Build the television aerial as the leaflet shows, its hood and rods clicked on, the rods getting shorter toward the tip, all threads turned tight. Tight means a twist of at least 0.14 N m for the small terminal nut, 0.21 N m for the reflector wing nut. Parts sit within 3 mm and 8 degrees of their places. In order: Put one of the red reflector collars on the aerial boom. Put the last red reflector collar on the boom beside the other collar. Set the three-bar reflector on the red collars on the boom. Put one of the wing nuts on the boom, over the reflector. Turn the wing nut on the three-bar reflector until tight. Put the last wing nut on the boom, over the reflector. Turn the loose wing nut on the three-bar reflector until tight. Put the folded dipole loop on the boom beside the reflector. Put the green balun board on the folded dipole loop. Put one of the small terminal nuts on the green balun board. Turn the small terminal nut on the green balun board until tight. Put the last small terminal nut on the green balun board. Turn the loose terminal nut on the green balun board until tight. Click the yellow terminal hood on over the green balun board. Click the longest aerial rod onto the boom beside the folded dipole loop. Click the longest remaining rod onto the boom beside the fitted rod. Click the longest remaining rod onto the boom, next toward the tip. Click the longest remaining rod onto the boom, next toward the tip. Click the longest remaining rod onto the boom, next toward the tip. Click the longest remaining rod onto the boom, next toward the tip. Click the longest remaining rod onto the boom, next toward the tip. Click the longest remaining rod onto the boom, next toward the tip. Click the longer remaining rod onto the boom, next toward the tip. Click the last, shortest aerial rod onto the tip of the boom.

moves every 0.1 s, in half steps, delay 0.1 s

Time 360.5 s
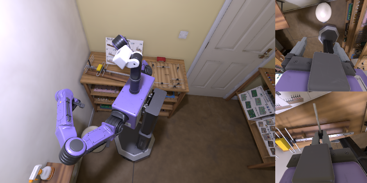C556 R468767517501600500598499480015e473659453 L402730354500600500541500591094e436663278

R330516451499504501500e461532468
R342534455499504501500e462540484
R363556462
R403572474
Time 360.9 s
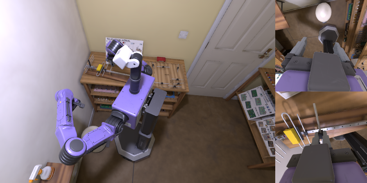C556 R445771510501600500598499479015e468663448 L402730354500600500541500591094e436663278

R442576486
R472560494
R489538500
hold
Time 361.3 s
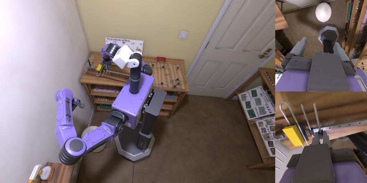C556 R435782507501600499598499478015e463671450 L402730354500600500541500591094e436663278

R499506501
hold
hold
hold
R501506501
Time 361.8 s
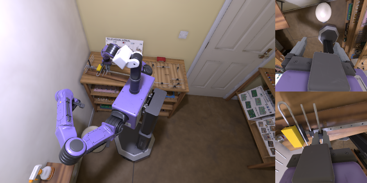C556 R435783508500600500598500478015e462673451 L402730354500600500541500591094e436663278

R501512501500502500500
R500516500
R500516500
R500514500
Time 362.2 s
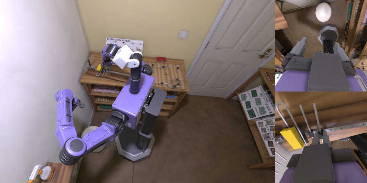C556 R435785508500600500597500477015e462674452 L402730354500600500541500591094e436663278

R500514500
R500516500
R500520500
R500520500
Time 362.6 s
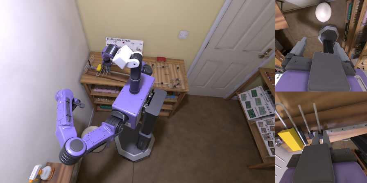C556 R435788508500600500597500477015e461675453 L402730354500600500541500591094e436663278

R500518500
R500510500501500501500
hold
hold
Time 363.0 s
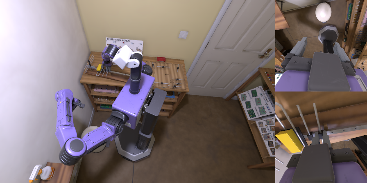C556 R435789508500600500597500477015e461676453 L402730353500600500541500591094e436663278

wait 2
R500512500
R500518500
R500522500
R500524500
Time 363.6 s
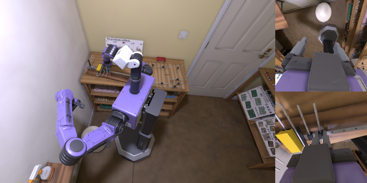C556 R435789508499600501597501477015e461676453 L402730353500600500541500591094e436663278

R500524500
R500522500
R500516500
R500508500
R500502500
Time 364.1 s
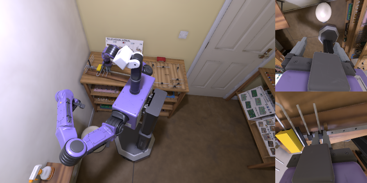C556 R435789508499600501597501477015e461676454 L402730353500600500541499591094e436663278

R500498500
R500496500
hold
hold
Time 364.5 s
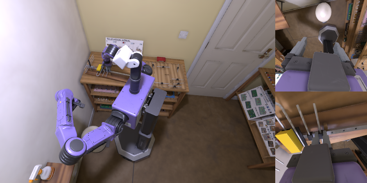C556 R435789508500600500597500477015e461676453 L402730354500600500541500591094e436664278

hold
R500496500500500500511
hold
hold
hold
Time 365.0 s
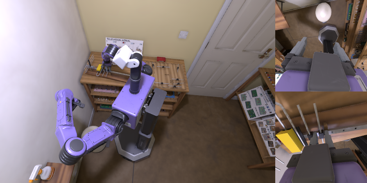C556 R435789508500600500597500477026e461676453 L402730354500600500541500591094e436663278

hold
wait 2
R503474500
R511450500e510470479
R540438501500508500500
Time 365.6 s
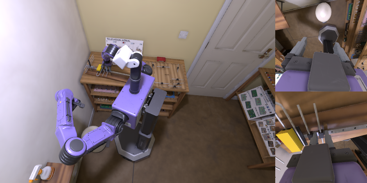C556 R435786508500600500597500477026e462674452 L402730354500600500541500591094e436663278

R574446498500516500500
R613468499500528500500
R644490500499536499500
R663506501499542499500e539458523
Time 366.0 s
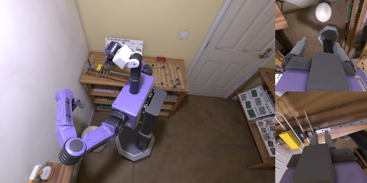C556 R450779508499600500594501466026e467665451 L402730354500600500541500591094e436663278

R670512500499544499500e540464533
R673514497500546500500e545468543
R674514499499546499500
R675514497500546497500
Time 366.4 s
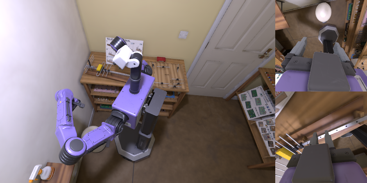C556 R473781508499600500585501447026e472661455 L402730354500600500541500591094e436663278

R674514499500546497500
R674514499501546499500e572484575
R674514499500546500500
R675514497499546499500
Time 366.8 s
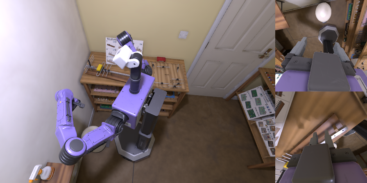C556 R500783508499600500569501427026e482657466 L402730354500600500541500591094e436663278

R674514496499546499500
R674514487500546497500
R670514483500544497500e599510565
R657514476500542497500e592514555
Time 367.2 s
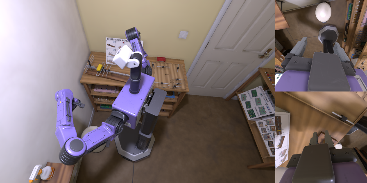C556 R527785507499600500549500413026e497656479 L402730354500600500541500591094e436663278

R638514473500536497500e581516544
R605510473501528499500e563514531
R580508476501522499503e551510521
R580506470501522499500e552510519
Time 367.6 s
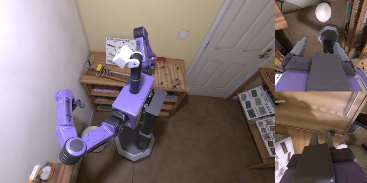C556 R548787503499600500531500405026e511658486 L402730354500600500541500591094e436663278

R593510458500526497500e565514521
R614512437499534499500e566528531
R627516419500540500500e569542536
R629516406500542500500e560558542
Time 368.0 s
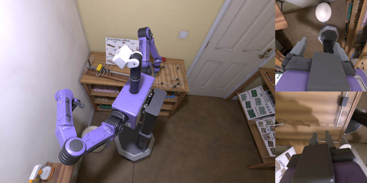C556 R563789496500600500516500401029e521660490 L402730354501600500541500591094e436663278

R616516404501540499500e563562539
R589518422500530497500e555556531
R559522446500520497500e541548525
R533520471e519538520
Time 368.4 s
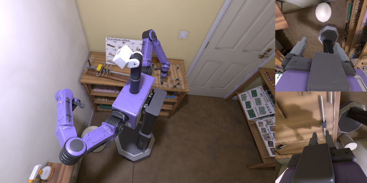C556 R580792482499600500496500400029e531669496 L402730354500600500541500591094e436663278

R517514486e507530516
R506508494
hold
hold
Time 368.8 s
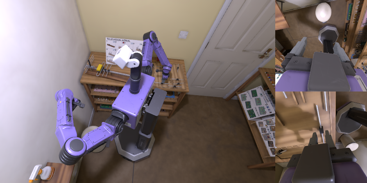C556 R583794480500600500493500400029e533674499 L402730354500600500541500591094e436663278

hold
R499510499
R499522499500502500500
R499532499
R500538500
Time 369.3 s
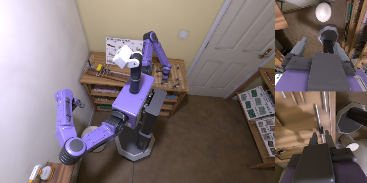C556 R583796479500600500493500400029e535676499 L402730354500600500541500591094e436663278

R500534500
R500528500
R500520500
R500514500
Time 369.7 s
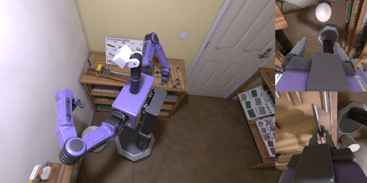C556 R583801479500600500492500400029e537679500 L402730354500600500541500591094e436663278

hold
hold
hold
hold
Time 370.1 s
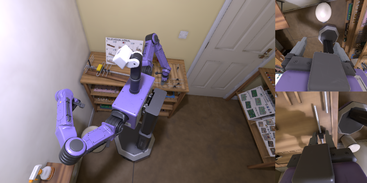C556 R583803479500600500492500400029e538680501 L402730354500600500541500591094e436663278

R500500500500500500471
hold
hold
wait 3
R499472501
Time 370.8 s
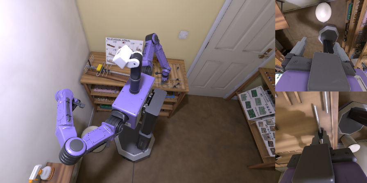C556 R583803479500600500492500400015e538680501 L402730354500600500541500591094e436663278

R496444504
R480418519500494500500
R463414533500488500500
R454432539500484500500
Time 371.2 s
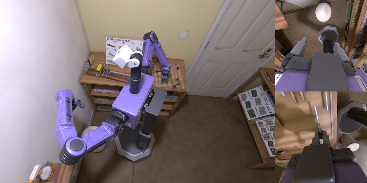C556 R581793482500600501495501400015e530672498 L402730354500600500541500591094e436663278

R453456540499484501500
R448474544499480501500
R437480556499476501500
R413480568500468500500e417470469
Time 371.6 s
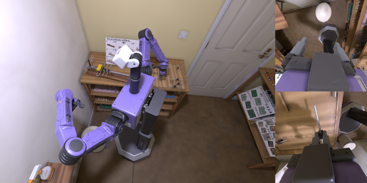C556 R574787488500600500503500400015e523667495 L402730354500600500541500591094e436663278

R390476576500462500500e403470460
R383476569500462500500e405472456
R393478556500466500500e419476456
R416484540501472501500e438482462
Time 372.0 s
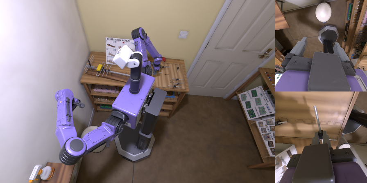C556 R558783499501600500522500403015e509662490 L402730354500600500541500591094e436663278

R430488529500476503500e452488468
R419486526500474503500
R393484528499468501500
R364482526500462500500
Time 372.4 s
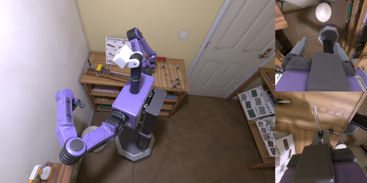C556 R545781504500600500536500407015e500660484 L402730354500600500541500591094e436663278

R344484520500456500500e414486419
R333486511500454500500e417490411
R330488503499452501500e422496408
R329490499500450503500e431500408
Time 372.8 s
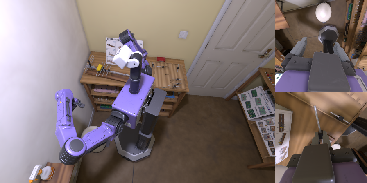C556 R518779507501600500559499419015e483657468 L402730354500600500541500591094e436663278

R329490496500450503500
R327492497500450503500
R326492496499452501500
R326492496499452501500e456520431
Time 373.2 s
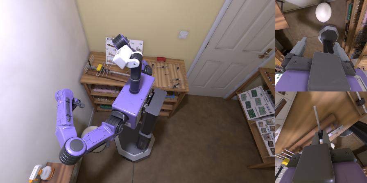C556 R494777507501600500577500436015e476658457 L402730354500600500541500591094e436663278

R326492496499452501500e470514449
R326492496500450503500e481512466
R329492496500452503500e489510486
R342502497500456503500e483520497
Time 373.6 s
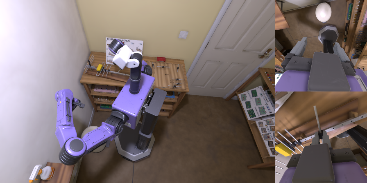C556 R467776506501600500591499458015e470661448 L402730354500600500541500591094e436663278

R363516499501462501500
R402532500501474501500
R439544500
R470538501
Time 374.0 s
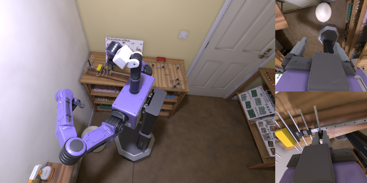C556 R447779505501600500597499477015e466665448 L402730354500600500541500591094e436663278

R487526501
hold
R500504500
R500502500
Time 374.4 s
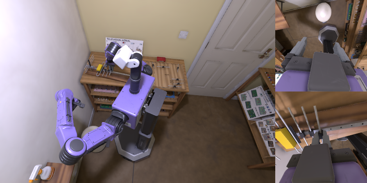C556 R444783505500600500597500478015e464669450 L402730354500600500541500591094e436663278

hold
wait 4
R500504500
R500510500
R500514500
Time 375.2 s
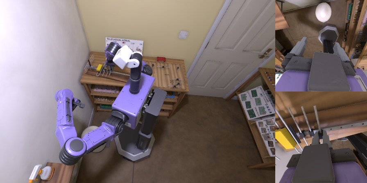C556 R444783505500600500597500478015e464669450 L402730354500600500541500591094e436663278

R500516500
R500514500
R500514500
R500516500
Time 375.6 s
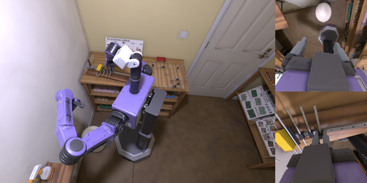C556 R444786506500600500597500478015e464670451 L402730354500600500541500591094e436663278

R501520499
R501520499
R500518500
hold
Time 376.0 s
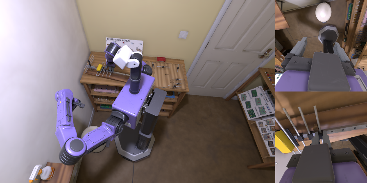C556 R444789505500600500597500478015e463672452 L402730354500600500541500591094e436663278

R500506500
hold
hold
R500512500
R500518500
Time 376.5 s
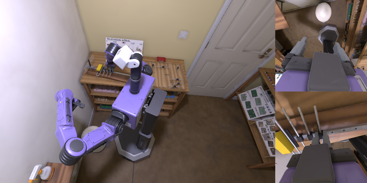C556 R444789505500600501597500478015e463672452 L402730354500600500541500591094e436663278

R500522500
R500524500
R500524500
R500522500
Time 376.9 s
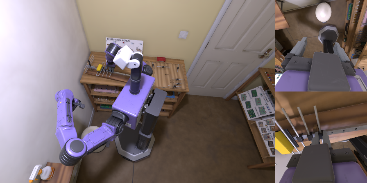C556 R444790505500600501597501478015e463672453 L402730353500600500541499591094e436663278

R500516500
R500508500
R500502500
R500498500
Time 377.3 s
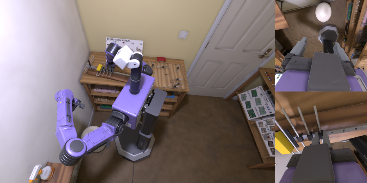C556 R444790505500600501597500478015e463672453 L402730353500600500541500591094e436664278

R500496500
hold
hold
hold
R500496500500500500511
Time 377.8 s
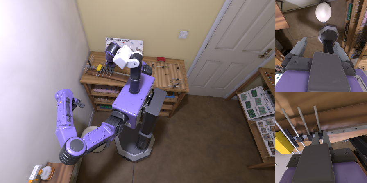C556 R444790505500600500597500478015e463672453 L402730354500600500541500591094e436664278

hold
hold
hold
hold
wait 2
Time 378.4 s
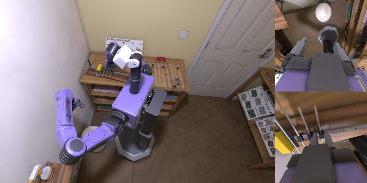C556 R444789506500600500597500478026e463672453 L402730354500600500541500591094e436663278

R503476500
R506452503
R520438514e519464485
R535442525e520466495
R542460529e518476507
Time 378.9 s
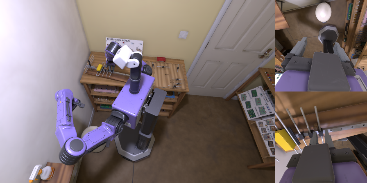C556 R445784506500600500597500478026e465668451 L402730354500600500541500591094e436663278

R543482530e515486519
R553504538e515498536
R569522548e516506554
R590544561e519518577
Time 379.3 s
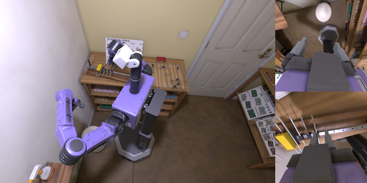C556 R452779511500600500597500478026e468665453 L402730354500600500541500591094e436663278

R605560571
R609574575
R603576572
R578572555
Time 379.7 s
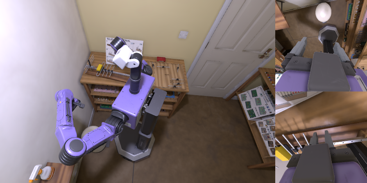C556 R466787521500600500597500478026e471669466 L402730354500600500541500591094e436663278

R552562533
R525542517
hold
hold
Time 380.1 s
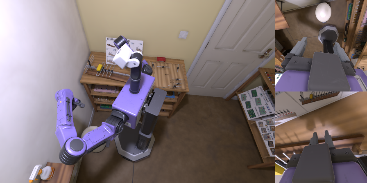C556 R477798528500600500597500478026e475676479 L402730354500600500541500591094e436663278

R500502500
hold
hold
B496500495
B484500483
